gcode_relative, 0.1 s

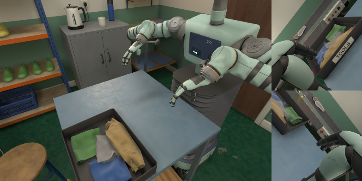R 451 -171 200, 20 3 -98, 97 17 20, 81, tips 13 -10 103, 18 89 104, 3 90 105. L 451 201 200, 20 -4 -98, -97 16 -20, 81, tips 12 11 103, 18 -87 105, 3 -89 105. Base. Camera 822 475 576, -41 -68 -60, -85 52 -1

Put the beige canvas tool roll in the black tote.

T1 G91 G1 X-3.6 Y-3.3 Z0.7
T2 G91 G1 X-3.1 Y0.0 Z1.2
